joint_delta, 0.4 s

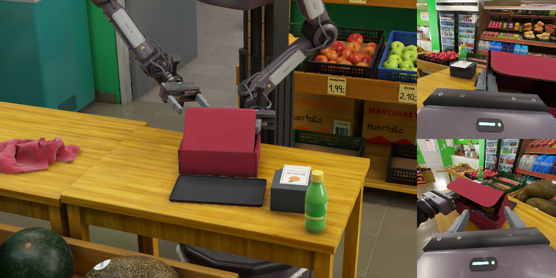R joints 59 28 -133 98 43 -1 -133, 359 100 132, 33 92 -21, 94 -31 15, 81. L joints -32 4 -27 85 76 30 -146, 315 298 108, 79 60 11, 60 -80 4, 2. Torso joints 799. Camera 1701 1428 909, -66 -62 -42, -68 73 -2

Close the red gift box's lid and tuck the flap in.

R689499595539125620582500 L502498502494502505505498 T501
